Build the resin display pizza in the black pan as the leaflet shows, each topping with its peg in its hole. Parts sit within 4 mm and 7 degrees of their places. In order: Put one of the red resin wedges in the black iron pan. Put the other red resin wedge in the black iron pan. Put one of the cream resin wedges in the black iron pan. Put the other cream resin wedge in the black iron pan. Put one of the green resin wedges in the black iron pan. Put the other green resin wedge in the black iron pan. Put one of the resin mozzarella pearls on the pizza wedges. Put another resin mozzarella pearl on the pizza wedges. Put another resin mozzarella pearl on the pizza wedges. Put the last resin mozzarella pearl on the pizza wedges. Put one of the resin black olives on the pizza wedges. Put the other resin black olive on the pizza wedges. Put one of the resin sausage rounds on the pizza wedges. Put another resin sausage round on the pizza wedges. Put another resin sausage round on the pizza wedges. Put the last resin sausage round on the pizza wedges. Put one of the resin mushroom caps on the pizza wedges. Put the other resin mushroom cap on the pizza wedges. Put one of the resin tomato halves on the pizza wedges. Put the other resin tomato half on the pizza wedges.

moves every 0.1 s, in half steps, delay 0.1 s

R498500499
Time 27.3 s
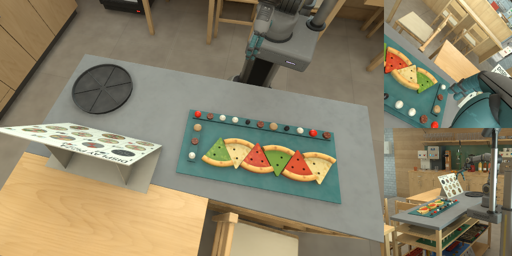C566 R552618370500600500458500409081t513490603i518589604m503590605e606564459

B503500506
B509501521
B517502538
B523503550
B524504553
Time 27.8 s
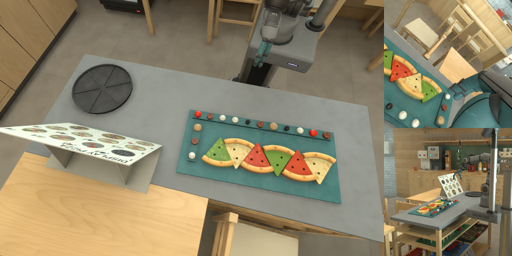C566 R558618362500600500465500406081t513490603i518589604m503590605e604564455

B520503546
B514502531
hold
hold
hold
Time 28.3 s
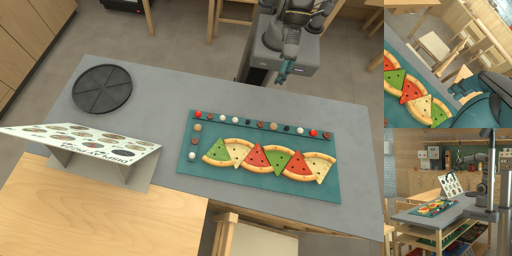C566 R568618349500600500476500403081t513490603i518589604m503590605e603564446

hold
hold
R499502498
R498512499e500512500
R498530499e500530500
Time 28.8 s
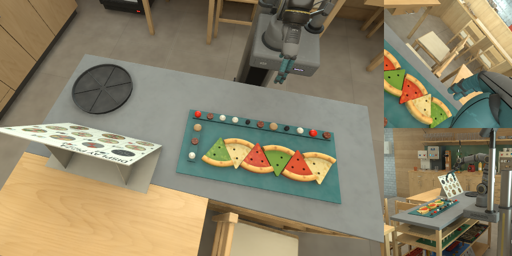C566 R568618349500600500476500403081t513490603i518589604m503590605e603565447

R498548499e500546500
R498560499e500554500
R499564498e500556500
R499562498e500556500
R499554498e500556500
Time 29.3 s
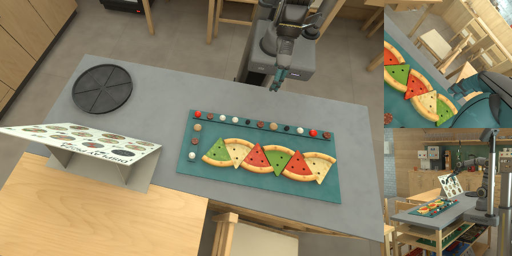C566 R568629349500600500476500403081t513490603i518589604m503590605e603573446

R500542500e501554502
Re501536502
hold
hold
hold
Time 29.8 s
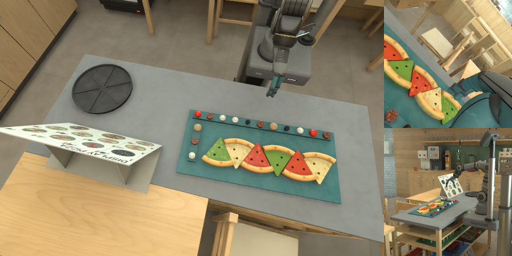C566 R568635349500600500476500403081t513490603i518589604m503590605e603582447

R509514478t500503501i500497501m500497500
R520526452t500509501i500491501m500491500
R535542421500498500500t500512501i500489501m500488500
R545552401t500512500i500488500m500488500
R551560388500498500500t500511500i500490500m500488500
R555564383500498500500t500511500i500489500m500488500
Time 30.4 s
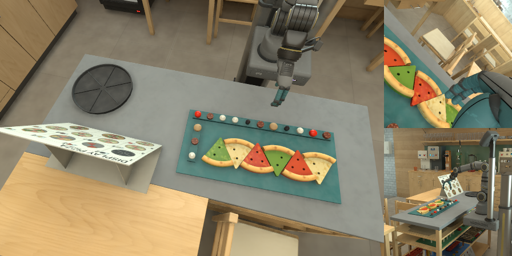C566 R574642337500600500477500403061t513502605i518576605m503577605e600581434

R557566381498496499500t500512500i500489500m500488500
R558566379t500506500i500498500m500499500
R558564379t501517498i500491499m500496499
R556564379498498499500t500502500i500497500m500497500
R558564379t500506499i500493499m500495499
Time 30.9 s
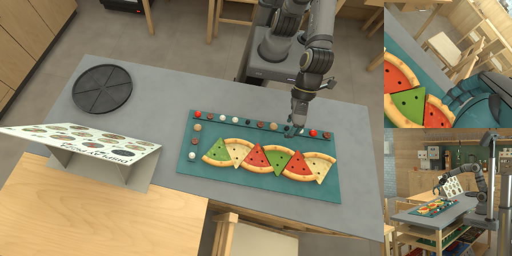C566 R585655312500600501479501402034t513519604i518564605m503566605e596586410

R555566381498498499500t500496500i500501500m500498500
R554570385498498499500t500497500i500501500
R550574392
R542574412498498501500
R529568436498498501500
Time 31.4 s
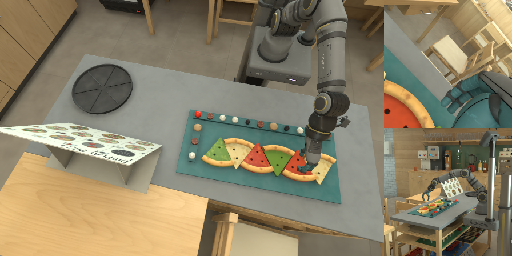C566 R595668290500600501480501402034t513517604i518562605m503563605e598598391

R514546465
R505524483
hold
hold
hold
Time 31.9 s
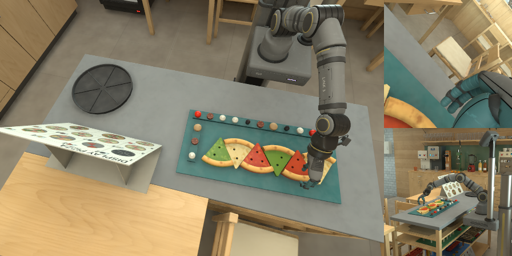C566 R599677281500600501481500402034t513516604i518563605m503563605e600606382

hold
R499516502t500504500i500495500m500496500
R501532502
R501542502500498500500t500504500i500495500m500496500
R502540501t500503500i500495500m500496500
R499532502t500503500i500495500m500496500
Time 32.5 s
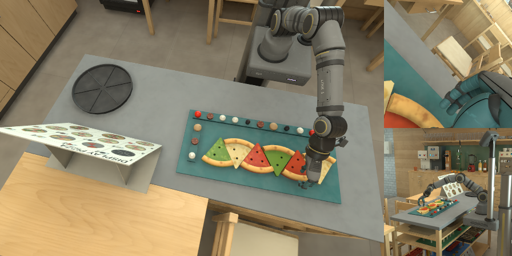C566 R599681282500600500481500402027t513520604i518558605m504559605e601607382

R500522500t500503500i500495500m500496500
Rt500503500i500495500m500496500
Rt500503500i500495500m500496500
R498504501t500504500i500498500m500496500
Rt500504500i500500499m500496500
